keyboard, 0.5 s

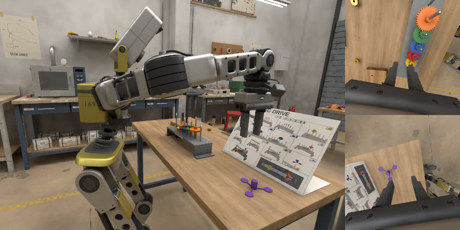R 242 161 513, 0 100 0, -91 0 -41, 43. L 125 184 1078, 0 100 0, -91 0 -42, 24. Base. Camera 407, 1 22 98, 100 -2 0

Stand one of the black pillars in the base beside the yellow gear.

L> a10 f25 w132 z4
